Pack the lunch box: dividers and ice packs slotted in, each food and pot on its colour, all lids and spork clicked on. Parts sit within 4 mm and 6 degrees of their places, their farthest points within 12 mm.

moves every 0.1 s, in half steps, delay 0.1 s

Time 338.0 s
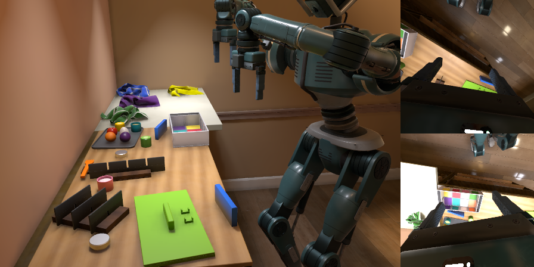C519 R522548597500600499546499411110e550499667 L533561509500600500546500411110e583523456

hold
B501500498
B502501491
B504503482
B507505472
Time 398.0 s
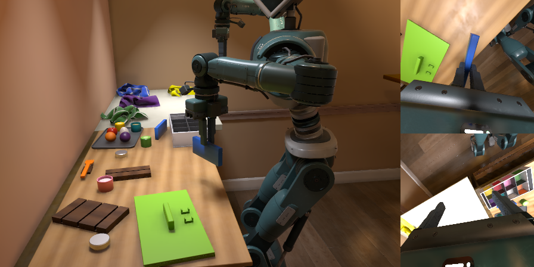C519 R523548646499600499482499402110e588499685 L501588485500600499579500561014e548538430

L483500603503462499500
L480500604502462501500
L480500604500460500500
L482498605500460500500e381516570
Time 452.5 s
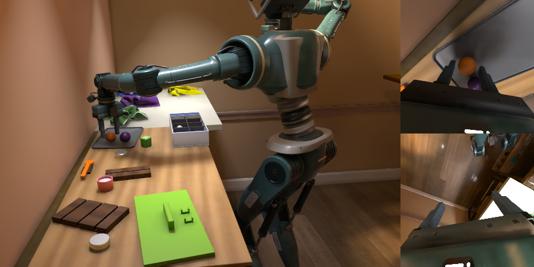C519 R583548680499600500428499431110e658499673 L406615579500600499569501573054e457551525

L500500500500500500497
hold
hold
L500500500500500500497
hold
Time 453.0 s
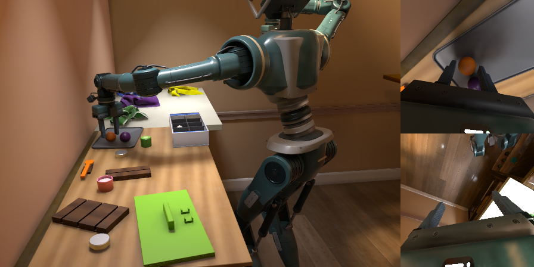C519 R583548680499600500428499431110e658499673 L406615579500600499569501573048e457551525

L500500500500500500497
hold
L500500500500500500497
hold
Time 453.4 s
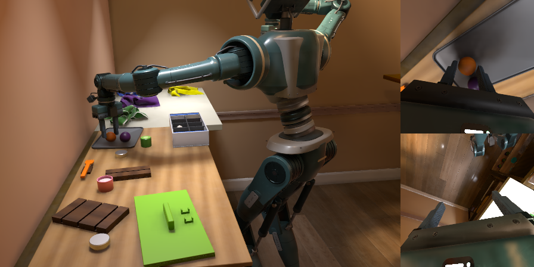C519 R583548680499600500428499431110e658499673 L406615579500600499569501573042e457551525

L500500500500500500497
hold
L500498500500500500497
hold
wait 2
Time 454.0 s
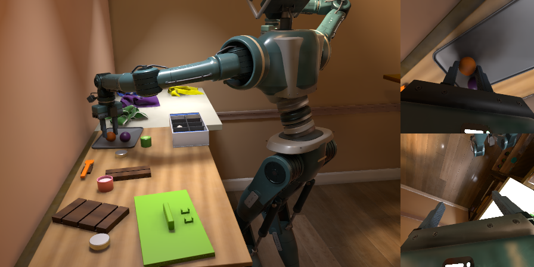C519 R583548680499600500428499431110e658499673 L406615579500600499569501573037e457551525

L500500500500500500497
L500500500500500500496
L500500500500500500508
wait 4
L500488500
L500470500
L501442498
L503422499
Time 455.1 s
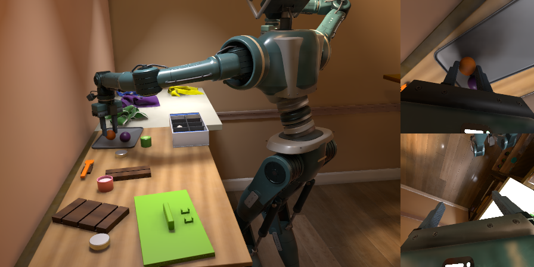C519 R583548680499600500428499431110e658499673 L406611579500600499569501573037e457549524

L513418498
L529428498
L559454497
L588480495
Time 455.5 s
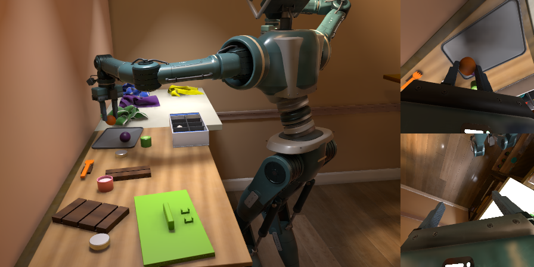C519 R583548680499600500428499431110e658499673 L413594579500600499568501573037e458545520

L604494495
L609500495
L611502495
L610502494
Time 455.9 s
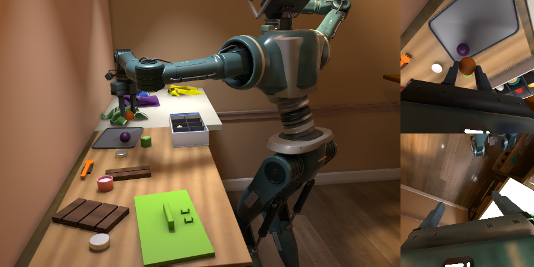C519 R583548680499600500428499431110e658499673 L432593578499600499569501573037e463544509

L610502496
L610502496
L610500496
L609502495
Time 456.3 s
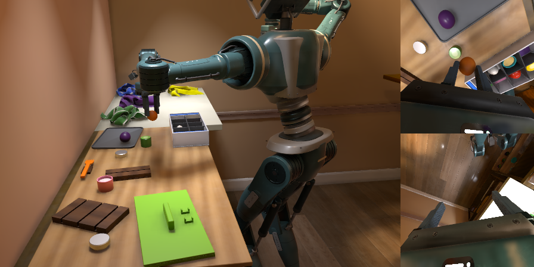C519 R583548680499600500428499431110e658499673 L456593577499600499569501573037e466543503

L601510496
L587518497
L557524498
L528524500
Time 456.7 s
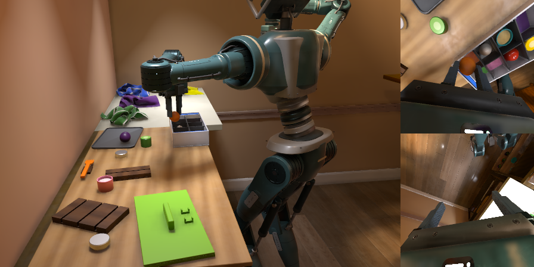C519 R583548680499600500428499431110e658499673 L475595576499600499569501573037e467543502

L509516501
hold
hold
hold
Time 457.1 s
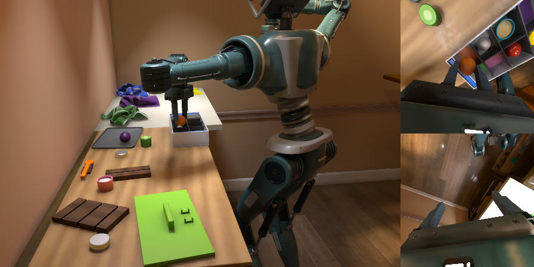C519 R583548680499600500428499431110e658499673 L477598576500600499569501573037e467544502

L500512500
L500526500
L500540500
L500546500
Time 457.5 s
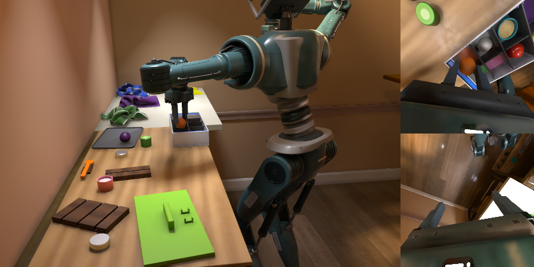C519 R583548680499600500428499431110e658499673 L477605576500600499568501573037e467545502

L500550500
L499546502
L500536500e496500502
L500522500
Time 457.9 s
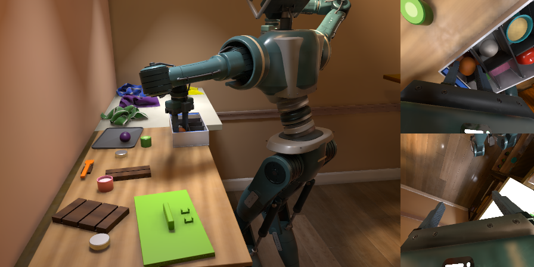C519 R583548680499600500428499431110e658499673 L477613576500600499569501573037e466546503

L500510500
L500504500
hold
hold
L500498500500500500510
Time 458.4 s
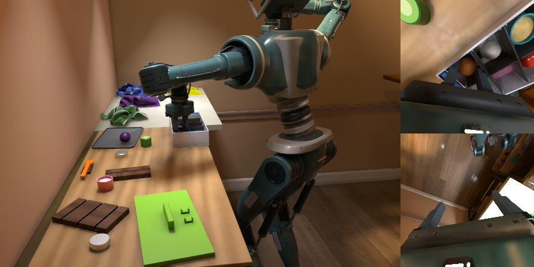C519 R583548680499600500428499431110e658499673 L477614576500600499569501573037e466546504

L500498500500500500506
L500500500
hold
L500498500
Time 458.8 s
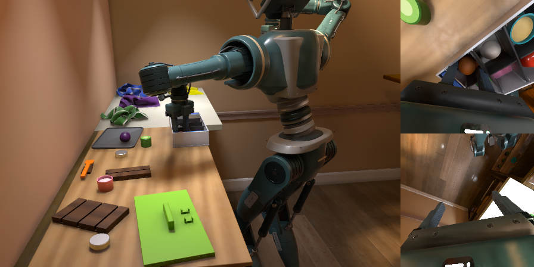C519 R583548680499600500428499431110e658499673 L477614576500600499569501573043e466546504

L500490500
L500476500
L500452500
L497434498
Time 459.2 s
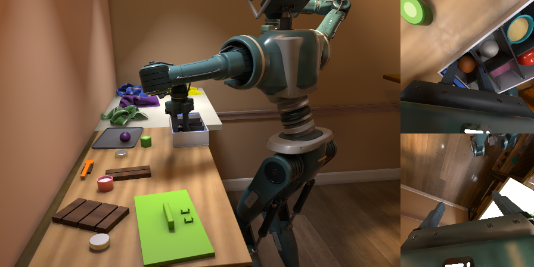C519 R583548680499600500428499431110e658499673 L477609576500600499568501573043e466545503

L479434500
L461448500500500500512
L435470502
L411488502
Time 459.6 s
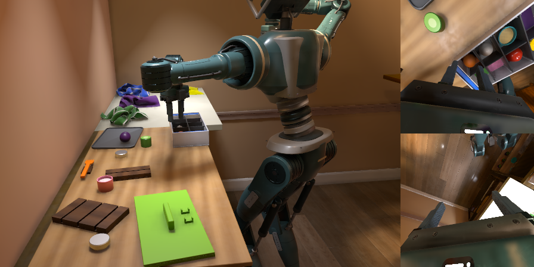C519 R583548680499600500428499431110e658499673 L469598576500600499568500573053e467543502

L401498503
L400500502
L398500501
L398500501
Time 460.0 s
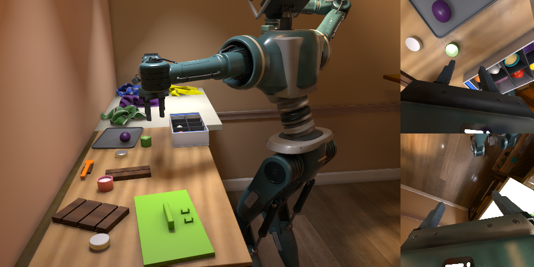C519 R583548680499600500428499431110e658499673 L445597577501600499568500573055e465544504

L400502502
L401504503
L411514502
L427526502e486504529
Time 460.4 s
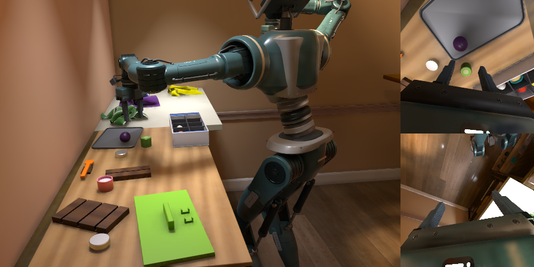C519 R583548680499600500428499431110e658499673 L425599577501600499568500573055e462545511

L458530501e492504518
L481526501e496500507
L496516500e499502502
hold
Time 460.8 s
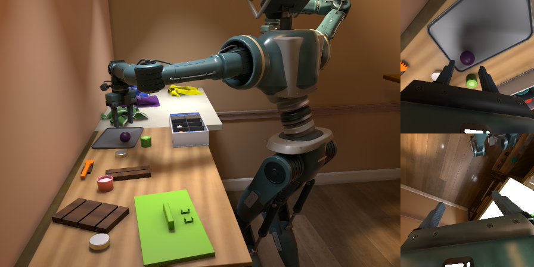C519 R583548680499600500428499431110e658500673 L421604577500600499568500573055e460546514

hold
hold
L500512500
L500526500
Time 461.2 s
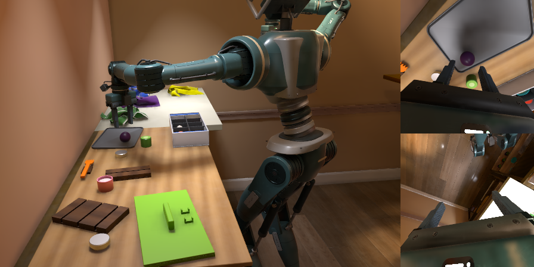C519 R583548680499600500428499431110e658500673 L421604577500600499568501573055e460546514

L502538501
L502544501
L500542500
L500532500
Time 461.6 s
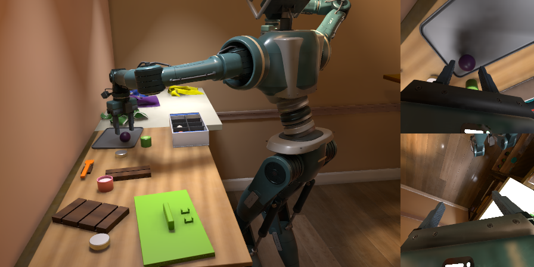C519 R583548680499600500428499431110e658500673 L422613577500600499569501573055e460548514

L500516500
hold
hold
L500498500501500498497
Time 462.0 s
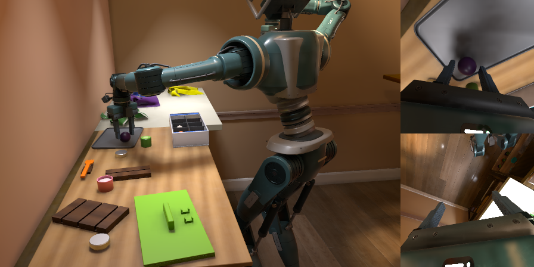C519 R583548680499600500428499431110e658500673 L422615577500600499569501573054e460549514

L500500500501500498496
L498500499500500500497
L500500500
L500500500500500500497
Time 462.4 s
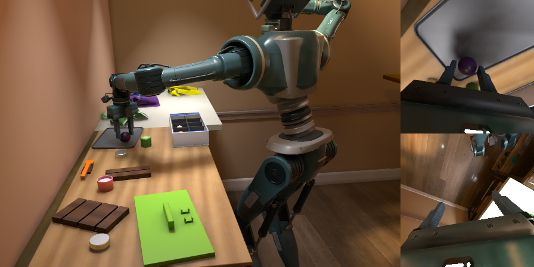C519 R583548680499600500428499431110e658500673 L422615577500600499569500573049e460549514

hold
L500500500500500500497
hold
L500500500500500500497
